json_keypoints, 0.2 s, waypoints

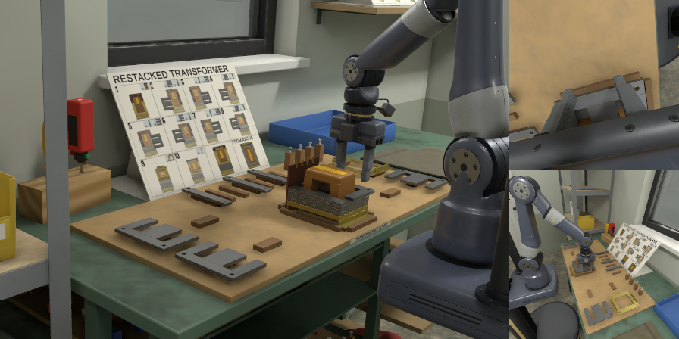R 369 -70 968, 0 1 -100, -100 0 0, 54. Base. Camera -356 1169 1375, 60 -75 -28, -77 -64 6
{"arm": {"points": [369.4, -71.8, 1088.4, 405.8, -70.1, 968.3, 332.2, -70.3, 968.5]}, "base": [0.0, 0.0, 0.000]}

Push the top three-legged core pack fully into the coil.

{"arm": {"points": [369.7, -75.5, 1053.1, 406.2, -74.8, 933.0, 332.5, -75.0, 933.2]}}
